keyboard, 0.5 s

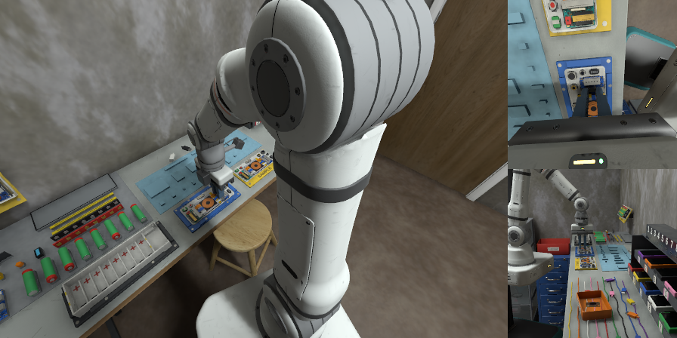R -108 523 394, 0 100 0, 71 0 -70, 13. Camera 557, 0 73 68, 100 0 0

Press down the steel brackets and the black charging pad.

> d3 f13 w3 x6
